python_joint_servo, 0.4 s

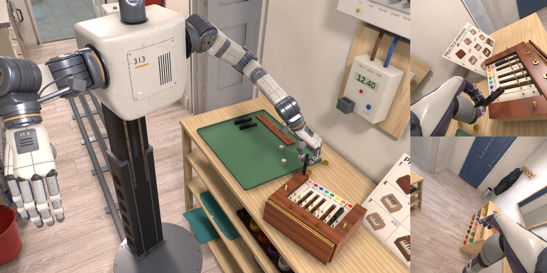R joints 116 95 -83 132 -101 95 -127, 391 -410 577, 0 0 -100, 94 -34 0, 96, tips 15 -12 123, 21 106 124, 4 106 125, -13 107 122, -28 104 102. L joints -18 55 -3 110 21 -54 52, 440 443 191, 3 0 -100, -92 -38 -3, 7, tips 16 -36 124, 23 -59 125, 6 -57 125, -10 -42 56, -22 -42 51. Torso joints 912. Base. Camera 905 -492 1056, -59 53 -61, 66 75 0
right.servo_j([2.019, 1.656, -1.453, 2.302, -1.758, 1.650, -2.216])
right.gripper.move(0.096)
right.move_thumb(0.015, -0.012, 0.123)
right.move_index(0.021, 0.106, 0.124)
right.move_middle(0.004, 0.106, 0.125)
right.move_ring(-0.013, 0.107, 0.122)
right.move_little(-0.028, 0.104, 0.102)
left.servo_j([-0.320, 0.956, -0.046, 1.927, 0.365, -0.947, 0.911])
left.gripper.move(0.007)
left.move_thumb(0.016, -0.036, 0.124)
left.move_index(0.023, -0.059, 0.125)
left.move_middle(0.006, -0.057, 0.125)
left.move_ring(-0.010, -0.042, 0.056)
left.move_little(-0.022, -0.042, 0.051)
torso.move(0.912)
base.move(0.000, 0.000, 0.000)

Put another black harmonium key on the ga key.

right.servo_j([2.019, 1.658, -1.453, 2.302, -1.758, 1.648, -2.217])
left.servo_j([0.126, 0.876, -0.334, 1.663, 0.531, -0.894, 0.592])
left.gripper.move(0.000)
left.move_thumb(0.017, -0.052, 0.119)
left.move_index(0.022, -0.052, 0.123)
left.move_middle(0.006, -0.050, 0.122)
left.move_ring(-0.011, -0.042, 0.057)
